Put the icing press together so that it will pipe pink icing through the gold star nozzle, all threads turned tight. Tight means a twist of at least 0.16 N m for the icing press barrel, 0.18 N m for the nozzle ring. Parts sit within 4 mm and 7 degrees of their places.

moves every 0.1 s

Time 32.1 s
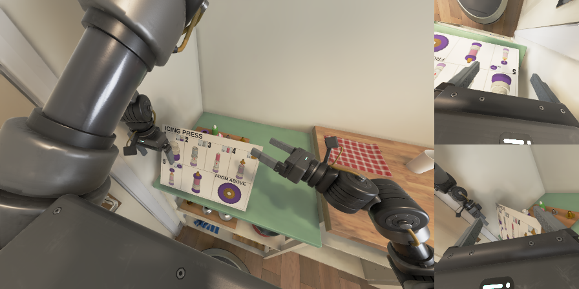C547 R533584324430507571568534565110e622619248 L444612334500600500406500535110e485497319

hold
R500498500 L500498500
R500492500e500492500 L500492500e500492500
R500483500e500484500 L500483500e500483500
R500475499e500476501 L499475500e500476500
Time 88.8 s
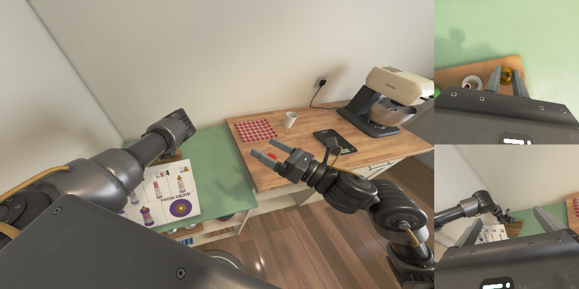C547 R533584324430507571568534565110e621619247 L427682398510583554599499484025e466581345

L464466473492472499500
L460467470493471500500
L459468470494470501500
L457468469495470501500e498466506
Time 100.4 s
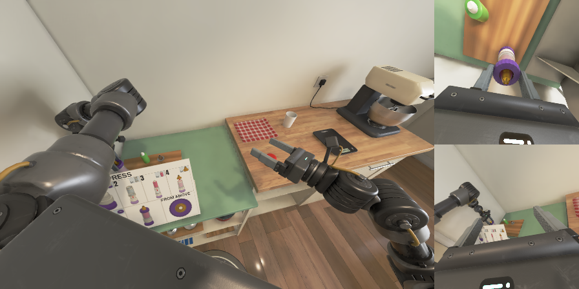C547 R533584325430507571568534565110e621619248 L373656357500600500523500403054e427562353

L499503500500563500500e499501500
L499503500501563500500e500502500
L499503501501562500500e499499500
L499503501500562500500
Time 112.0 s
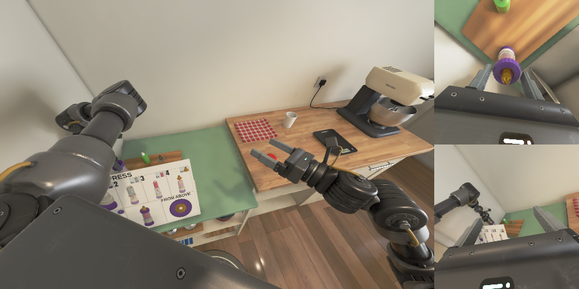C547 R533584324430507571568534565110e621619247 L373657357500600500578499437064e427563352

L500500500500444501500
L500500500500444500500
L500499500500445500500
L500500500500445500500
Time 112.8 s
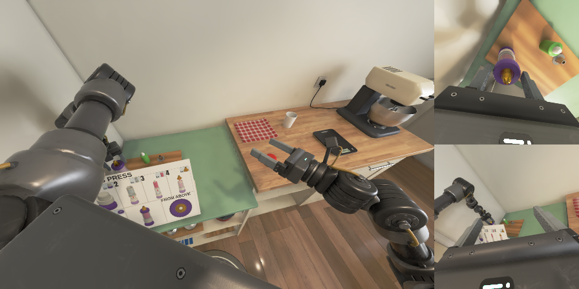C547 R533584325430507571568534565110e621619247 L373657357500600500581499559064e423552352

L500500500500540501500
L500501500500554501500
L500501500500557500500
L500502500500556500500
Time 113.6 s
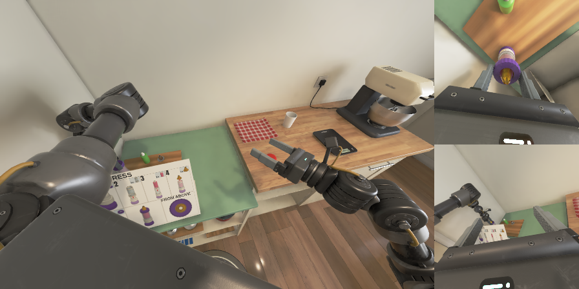C547 R533584325430507571568534565110e621619247 L373657357500600501569501427054e428564352

L500503500499557500500
L500503500499556500500
L500503499500556500500
L500503499500556500500
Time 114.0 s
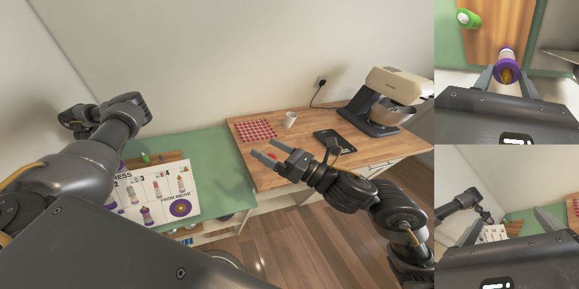C547 R533584325430507571568534565110e621619247 L373657357500600501500501400054e430571352

L500503499500556500500
L500503499499556500500
L500503499499557500500
L500503499499557500500
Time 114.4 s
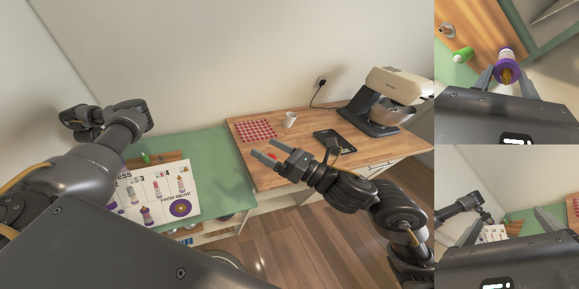C547 R533584325430507571568534565110e621619247 L373657357500600501432500427054e431576350

L500503499499557500500
L499503499499555500500
L499503499499541500500
L499503499499521500500
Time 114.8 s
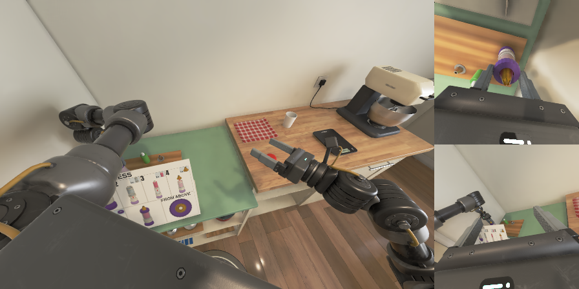C547 R533584325430507571568534565110e621619247 L373657357500600500402500481054e430577350

hold
hold
L500503499500499500510
L500503499500485500500
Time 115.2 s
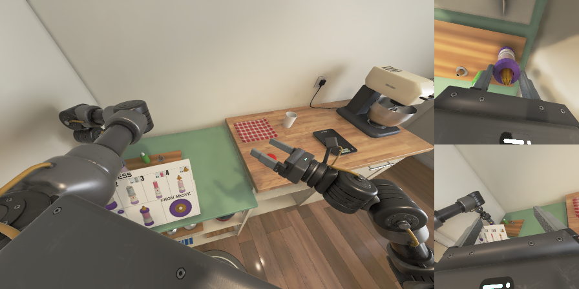C547 R533584325430507571568534565110e621619247 L373657357500600500402500482059e430577350

L500502499500464500500
L499500500499449500500
L500498500499445500500
L500498500500444500500
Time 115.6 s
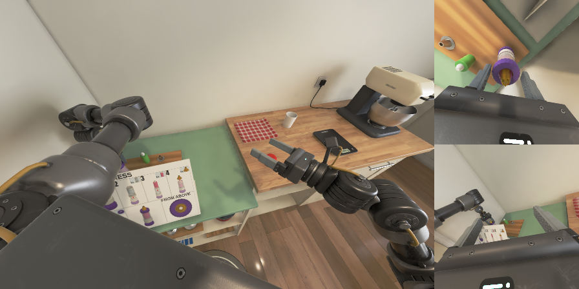C547 R533584324430507571568534565110e621619247 L373657357500600499432500426064e430574351

L500498500500443500500
L500498500500444500500
L500499500500444500500
L500500500500444500500
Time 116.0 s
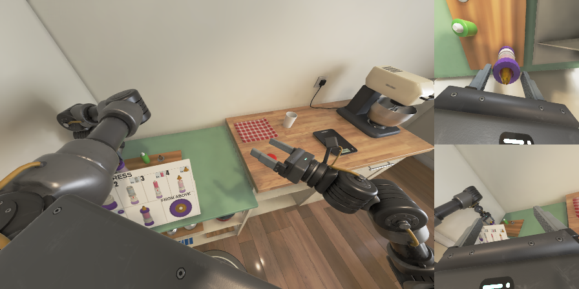C547 R533584324430507571568534565110e621619247 L373657357500600500502500400064e429569352

L500500499500444500500
L500499500500444500500
L500499500500444501500
L500500500500444500500
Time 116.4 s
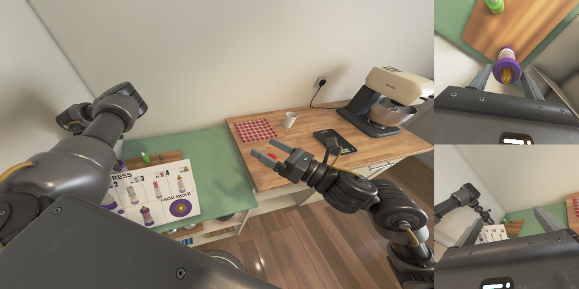C547 R533584325430507571568534565110e621619247 L373657357500600500569500428064e428564352

L500500500500444500500
L500500500500445500500
L501500500500444500500
L500500500500444500500
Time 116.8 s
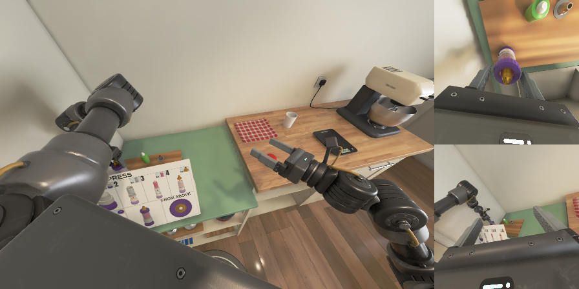C547 R533584324430507571568534565110e621619247 L373657357500600500600500495064e426558352

L500499500500444500500
L500500499499444500500
L500500500499448500480
L500500500500482500500
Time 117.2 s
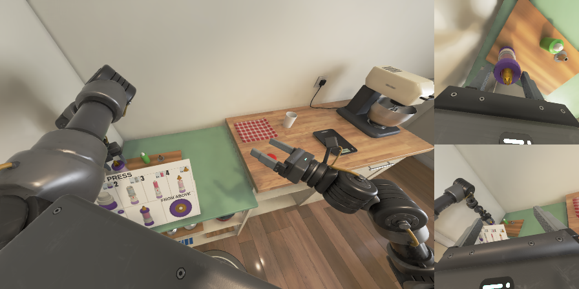C547 R533584325430507571568534565110e621619247 L373657357501600500580500560062e423553352

L500499500500521501500
L500500499500548501500
L500501500500556500500
L500501500500557500500
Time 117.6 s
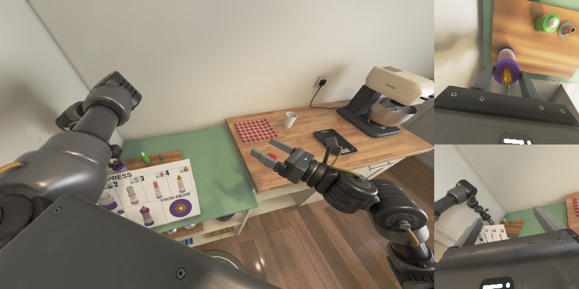C547 R533584324430507571568534565110e621619247 L373657357500600500600500505055e425557352

L500502499500557500500
L500502499500556500500
L499503500500556500500
L499503500500556500500
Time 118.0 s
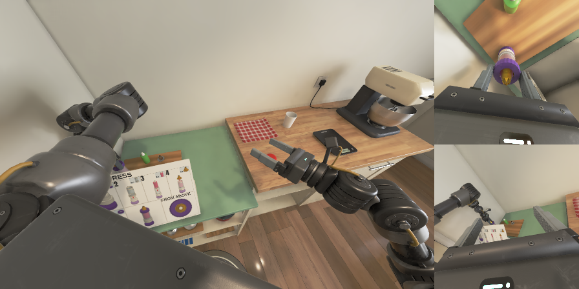C547 R533584325430507571568534565110e621619247 L373657357500600500576500435054e428564352

L499503500500556500500
L499503500500556500500
L499503500500556500500
L499503500500556500500
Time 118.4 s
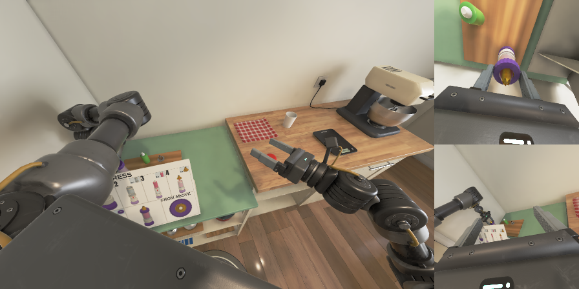C547 R533584325430507571568534565110e621619247 L373657357500600500511500401054e429570352

L500503500500557500500
L500503500500556500500
L499503500500556500500
L499503500500556500500
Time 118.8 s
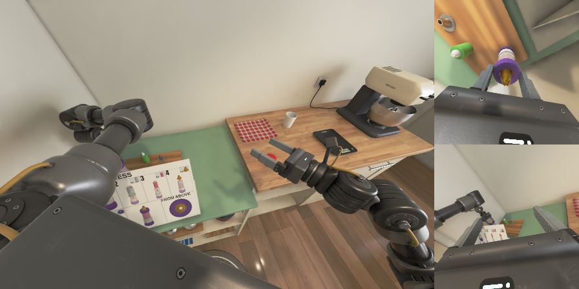C547 R533584325430507571568534565110e621619247 L373657357500600500440500420054e430576351

L499503500500557500500
L500504500500556500500
L499504500500551500500
L499503500500533500500
